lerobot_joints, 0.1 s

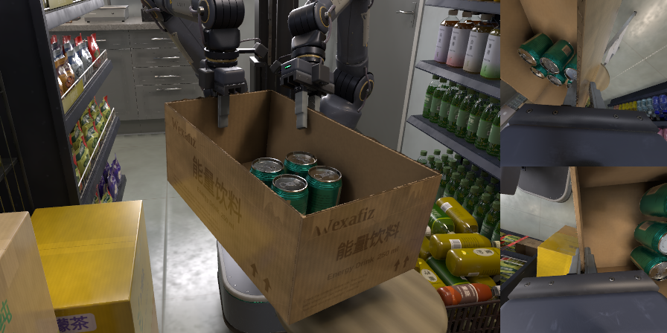R joints 26 23 46 83 -36 90 90, 463 -255 508, -4 -3 -100, 93 37 -5, 4. L joints -55 39 -21 80 -23 45 77, 547 -90 518, 56 -13 -82, -36 85 -38, 21. Torso joints 375. Camera 1324 -333 793, -90 15 -41, 16 99 0
{"right_j1.pos": 26.2, "right_j2.pos": 23.4, "right_j3.pos": 45.7, "right_j4.pos": 83.5, "right_j5.pos": -36.4, "right_j6.pos": 90.3, "right_j7.pos": 90.1, "right_grip.pos": 4, "left_j1.pos": -55.0, "left_j2.pos": 39.1, "left_j3.pos": -21.0, "left_j4.pos": 79.8, "left_j5.pos": -22.7, "left_j6.pos": 44.5, "left_j7.pos": 77.0, "left_grip.pos": 19, "t1.pos": 374.7}

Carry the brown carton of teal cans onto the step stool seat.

{"right_j1.pos": 20.1, "right_j2.pos": 30.0, "right_j3.pos": 44.8, "right_j4.pos": 77.0, "right_j5.pos": -40.0, "right_j6.pos": 88.6, "right_j7.pos": 91.0, "right_grip.pos": 0, "left_j1.pos": -48.1, "left_j2.pos": 38.6, "left_j3.pos": -19.5, "left_j4.pos": 78.3, "left_j5.pos": -20.6, "left_j6.pos": 40.7, "left_j7.pos": 72.2, "left_grip.pos": 0, "t1.pos": 375.3}
